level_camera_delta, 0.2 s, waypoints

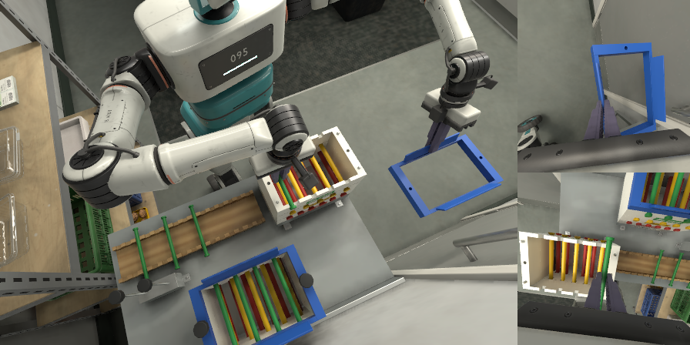R 24 630 240, -2 100 6, -92 0 -38, 10. L 498 734 368, 13 94 -31, 36 -34 -87, 5. Base. Camera 912, -4 93 37, 100 4 0

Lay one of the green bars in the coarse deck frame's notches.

R587497545493500497490 L500498500500501500495 B500500500
